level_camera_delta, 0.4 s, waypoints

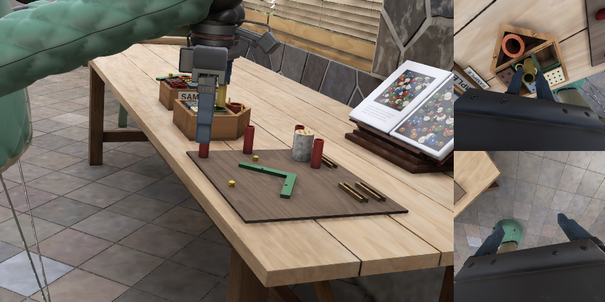R -12 234 868, 0 100 0, -1 0 -100, 110. L 25 358 1873, -1 100 0, -37 -1 -93, 27. Camera 1310, 3 30 95, 100 -9 0

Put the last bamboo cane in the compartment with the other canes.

R500500500 L496523501500500500495
